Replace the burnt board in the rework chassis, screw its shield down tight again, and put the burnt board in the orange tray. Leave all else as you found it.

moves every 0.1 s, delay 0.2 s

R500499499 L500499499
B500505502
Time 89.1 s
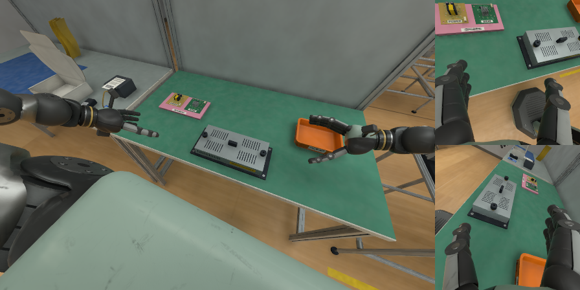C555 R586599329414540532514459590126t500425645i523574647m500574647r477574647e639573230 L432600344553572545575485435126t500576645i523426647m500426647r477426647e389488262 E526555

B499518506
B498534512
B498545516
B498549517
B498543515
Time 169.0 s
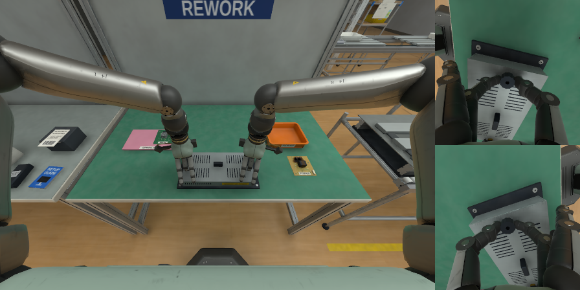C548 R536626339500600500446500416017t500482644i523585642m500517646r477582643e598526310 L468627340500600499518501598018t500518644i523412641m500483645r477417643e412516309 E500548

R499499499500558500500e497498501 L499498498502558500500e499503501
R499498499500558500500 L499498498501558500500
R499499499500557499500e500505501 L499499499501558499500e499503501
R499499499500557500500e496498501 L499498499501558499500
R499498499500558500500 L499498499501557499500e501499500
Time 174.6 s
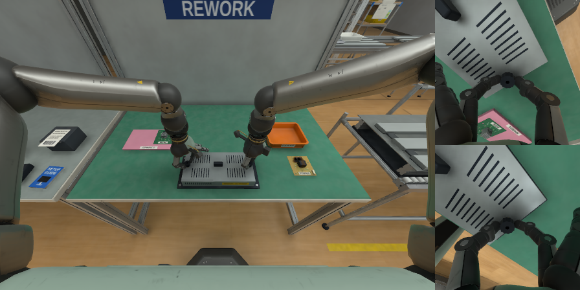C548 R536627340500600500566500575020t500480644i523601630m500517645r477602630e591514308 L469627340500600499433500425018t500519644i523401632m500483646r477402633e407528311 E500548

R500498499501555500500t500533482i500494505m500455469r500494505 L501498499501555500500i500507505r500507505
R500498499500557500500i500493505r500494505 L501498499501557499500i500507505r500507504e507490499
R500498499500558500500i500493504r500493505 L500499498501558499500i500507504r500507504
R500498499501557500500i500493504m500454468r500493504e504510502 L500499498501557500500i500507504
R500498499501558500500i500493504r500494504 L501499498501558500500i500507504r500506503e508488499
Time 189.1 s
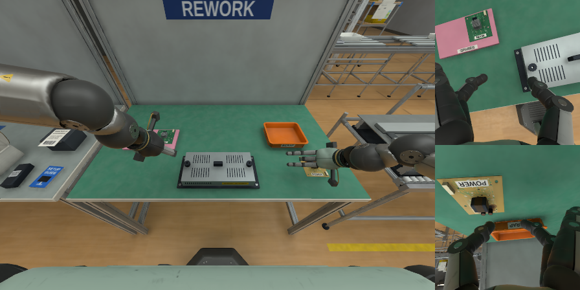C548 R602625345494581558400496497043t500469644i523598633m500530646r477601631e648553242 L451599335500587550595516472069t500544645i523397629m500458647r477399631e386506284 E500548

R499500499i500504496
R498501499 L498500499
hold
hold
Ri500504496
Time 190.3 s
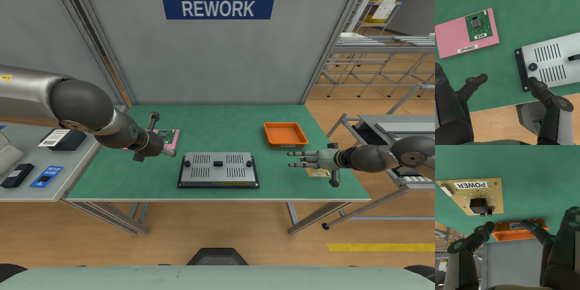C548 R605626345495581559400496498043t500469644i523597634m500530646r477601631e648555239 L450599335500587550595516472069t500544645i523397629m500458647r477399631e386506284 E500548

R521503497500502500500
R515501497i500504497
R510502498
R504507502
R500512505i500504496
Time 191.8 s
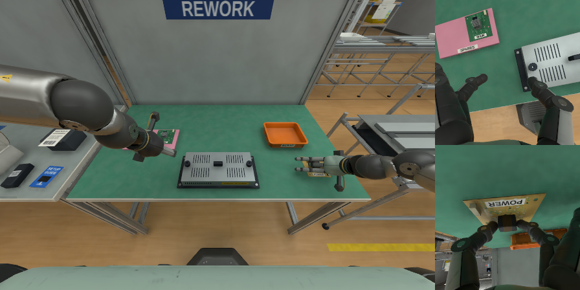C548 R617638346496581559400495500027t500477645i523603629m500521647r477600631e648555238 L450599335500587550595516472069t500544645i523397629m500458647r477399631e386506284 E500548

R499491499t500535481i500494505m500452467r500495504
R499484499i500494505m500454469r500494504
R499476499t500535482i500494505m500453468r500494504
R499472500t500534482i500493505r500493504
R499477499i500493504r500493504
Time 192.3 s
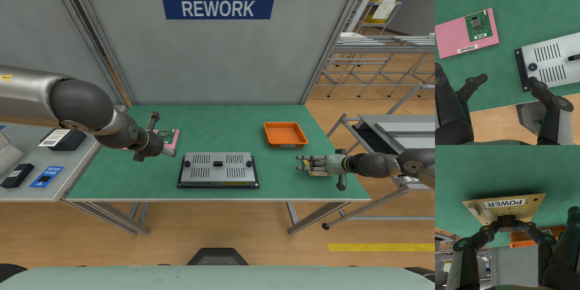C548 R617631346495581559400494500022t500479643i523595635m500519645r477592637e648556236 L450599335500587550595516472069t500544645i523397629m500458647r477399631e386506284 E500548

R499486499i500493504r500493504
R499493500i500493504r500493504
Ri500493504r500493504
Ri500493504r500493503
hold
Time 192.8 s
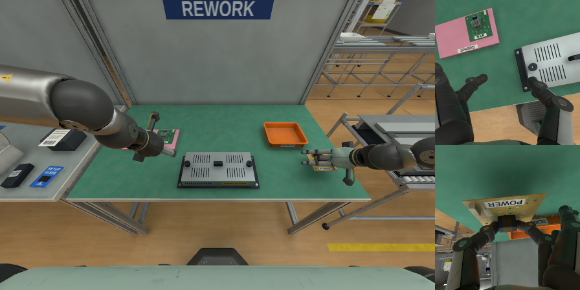C548 R617625346495581559400494499022t500479643i523586641m500519645r477584642e648555236 L450599335500587550595516472069t500544645i523397629m500458647r477399631e386506284 E500548

R499498500i500496502r500497501
R497496505
R494494513
R491493523 L499500499
R487494531
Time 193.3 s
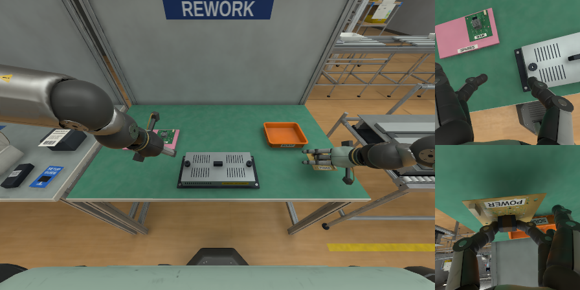C548 R616624349495581559400494500022t500479643i523579645m500519645r477578645e648554239 L450599335500587550595516472069t500544645i523397629m500458647r477399631e386506284 E500548

R485494539501500499500
R483496544501499499500
R482497547
R482498547501499500500
R483499544
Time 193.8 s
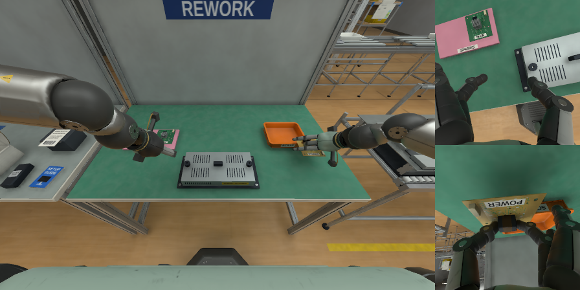C548 R608622369495581559400495499022t500479643i523579645m500519645r477578645e643546264 L450599335499587550595516472069t500544645i523397629m500458647r477399631e386506284 E500548

R484501539501499499500
R487503531
R491504523
R495504513501500500500
R498503505
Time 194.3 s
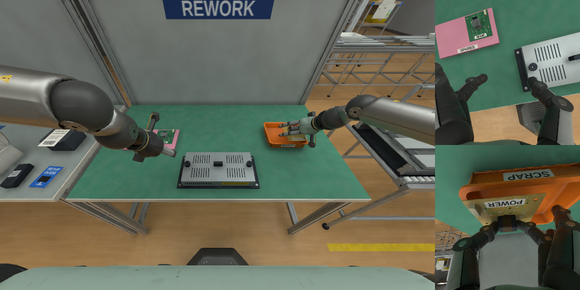C548 R600624392495580559400496497022t500479643i523579645m500519645r477578645e634544283 L450599335500587550595516472069t500544645i523397629m500458647r477399631e386506283 E500548

R499500501
hold
hold
R500503499
R500509499
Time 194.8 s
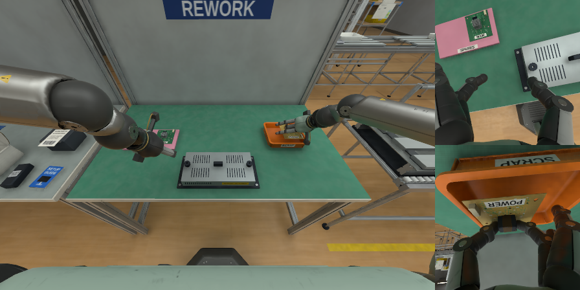C548 R599625394495580560400496497022t500479643i523579645m500519645r477578645e633544285 L450599335500587550595516472069t500544645i523397629m500458647r477399631e386506284 E500548

R499515499
R499519499
R499517499
R500513498
R500508498
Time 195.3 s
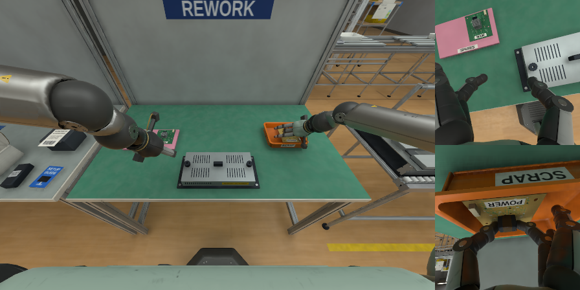C548 R599634394495580560400495497022t500479643i523579645m500519645r477578645e632548286 L450599335500587550595516472069t500544645i523397629m500458647r477399631e386506284 E500548

R499504499
hold
R499501499
hold
hold
Rt500518493m500473488
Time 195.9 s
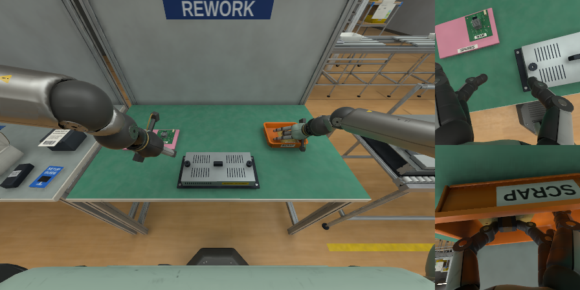C548 R599637394494580560400495497022t500479643i523579645m500519645r477578645e632549287 L450599335500587550595516472069t500544645i523397629m500458647r477399631e386506284 E500548

Rt500501500m500499500
Rt500499500m500500501
Rm500500499
Rt500499499m500499499
Rm500500499
Rt500496500m500503500
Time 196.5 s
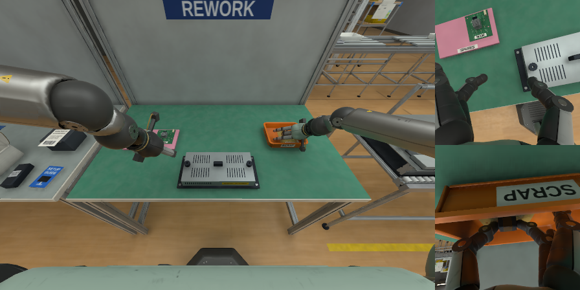C548 R599637394494580560400495497028t500476644i523579645m500522646r477578645e632549287 L450599335500587550595516472069t500544645i523397629m500458647r477399631e386506284 E500548

Rt500496500
hold
Rt500499500
R499497499t500501500
R499492499
R500484498
R503475495t500500501i500511494m500502500r500511495
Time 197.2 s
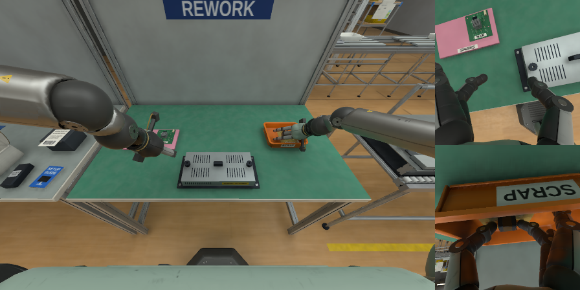C548 R599636394494580560400495497034t500473644i523579645m500525646r477578645e632549286 L450599335500587550595516472069t500544645i523397629m500458647r477399631e386506284 E500548

R507468489t500496501i500515491m500505500r500514492
R512465482500500499500t500492501i500516491m500509500r500517490
R518466475500501498500t500488501i500513491m500511501r500513491
R524468468501501498500t500487500i500510492m500512500r500510492
R525471466501501498500t500487500i500507494m500511500r500508494e516496464
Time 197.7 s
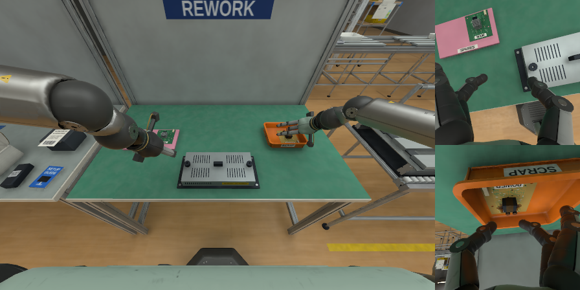C548 R604621388495580560400496497043t500470645i523594636m500530646r477593637e638544276 L450599335500587550595516472069t500544645i523397629m500458647r477399631e386506284 E500548

R523475468500501498500t500491500
R517481476500500498500
R511488484
R506492491500500499500i500501499
R502496496
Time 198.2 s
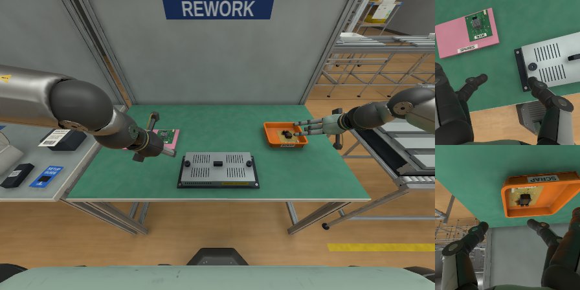C548 R615608373499579561400500498068t500456645i523602630m500542646r477603629e645544259 L450599335500587550595516472069t500544645i523397629m500458647r477399631e386506284 E500548

hold
hold
hold
hold
hold
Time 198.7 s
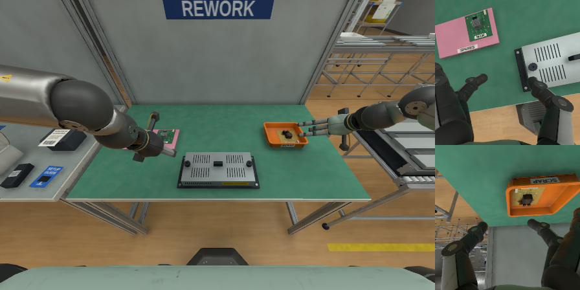C548 R617607371500579561400501498069t500456645i523603629m500543646r477602630e645545258 L450599335500587550595516472069t500544645i523397629m500458647r477399631e386506284 E500548

hold
hold
hold
hold
hold
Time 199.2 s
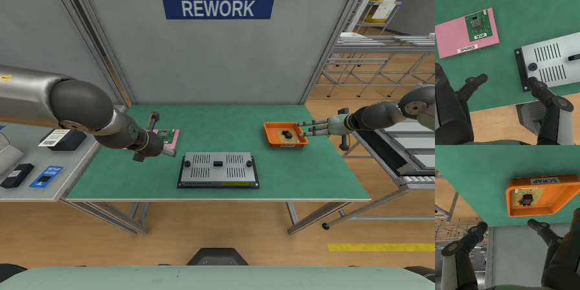C548 R617607371500579561400501499069t500456645i523603629m500543646r477602630e645545258 L450599335500587550595516472069t500544645i523397629m500458647r477399631e386506284 E500548

done
